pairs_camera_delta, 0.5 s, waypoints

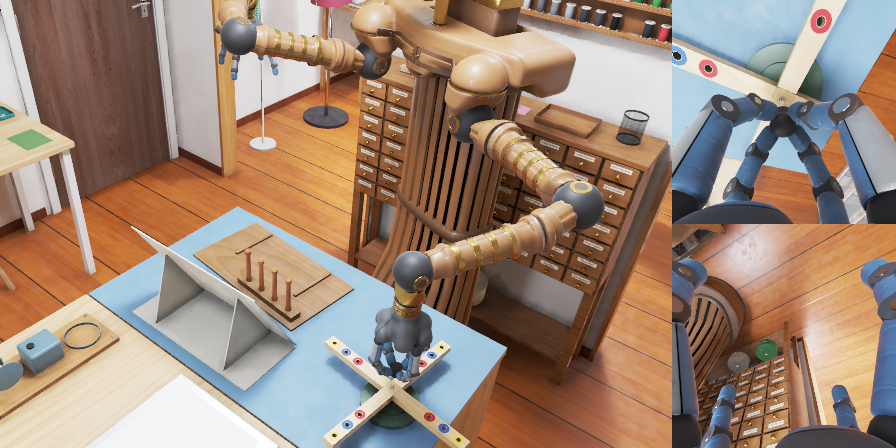R -326 -587 2311, -6 81 58, 33 -53 78, 195, tips 0 -110 179, 109 0 179, 0 109 179, -109 0 179. L 138 324 1409, -6 81 58, 91 -20 37, 22, tips 0 20 177, 22 -1 178, 0 -22 177, -20 -1 178. Base. Camera 1204, 5 -81 -58

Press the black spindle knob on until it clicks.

R: position x=+0 y=+0 z=+1 rotation rx=-0.1 ry=+0.0 rz=+0.0 | L: position x=-1 y=+14 z=+8 rotation rx=-0.2 ry=+0.1 rz=-0.2 grip=-15 thumb thumb_x=+0 thumb_y=-26 thumb_z=-18 index index_x=-40 index_y=+0 index_z=-30 middle middle_x=+0 middle_y=+39 middle_z=-29 ring ring_x=+40 ring_y=+1 ring_z=-30 | base forward=+0 left=+0 turn_left=-0.1
